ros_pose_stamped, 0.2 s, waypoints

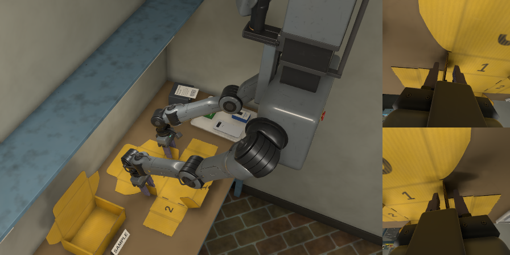R 505 -105 33, -29 6 -95, 1 -100 -7, 36. L 500 124 34, -29 -7 -95, 1 -100 6, 36. Base. Camera -88 1005 1603, 27 -61 -74, -91 -42 2
right_pose: {position: {x: 0.5048, y: -0.1050, z: 0.0332}, orientation: {x: -0.989, y: -0.011, z: 0.147, w: 0.033}}
right_gripper: {position: 0.0364}
left_pose: {position: {x: 0.5004, y: 0.1238, z: 0.0340}, orientation: {x: 0.988, y: 0.002, z: -0.148, w: 0.033}}
left_gripper: {position: 0.0364}
base: {forward: 0.0000, left: 0.0000, turn_left: 0.000}

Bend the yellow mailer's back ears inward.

right_pose: {position: {x: 0.5061, y: -0.1056, z: 0.0321}, orientation: {x: -0.988, y: -0.010, z: 0.147, w: 0.034}}
right_gripper: {position: 0.0004}
left_pose: {position: {x: 0.5020, y: 0.1234, z: 0.0321}, orientation: {x: 0.989, y: 0.002, z: -0.147, w: 0.033}}
left_gripper: {position: 0.0004}
